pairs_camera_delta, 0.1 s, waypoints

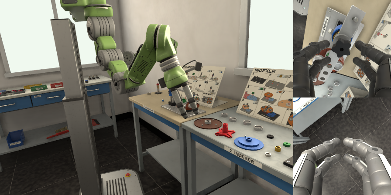R 138 44 624, 41 91 10, -15 17 -97, 4, tips 18 -10 147, 18 10 147, -18 10 147, -18 -10 147. L 191 -118 1385, 11 97 24, 64 -25 73, 47, tips 19 31 147, 18 -31 147, -18 -31 146, -18 31 146. Base. Camera 455, -8 -96 -26

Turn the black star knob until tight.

R: position x=-1 y=-1 z=+0 rotation rx=-0.2 ry=+0.0 rz=+0.1 grip=-1 thumb thumb_x=+0 thumb_y=-1 thumb_z=+0 index index_x=+0 index_y=+0 index_z=-1 middle middle_x=+0 middle_y=+0 middle_z=-1 ring ring_x=+0 ring_y=+0 ring_z=-1 | L: position x=+1 y=-2 z=+8 rotation rx=-4.3 ry=-51.6 rz=-13.8 grip=+1 thumb thumb_x=+0 thumb_y=+0 thumb_z=+0 index index_x=+0 index_y=+0 index_z=+0 middle middle_x=+0 middle_y=+1 middle_z=+0 ring ring_x=+0 ring_y=+0 ring_z=+0 | base forward=+0 left=+0 turn_left=+0.0
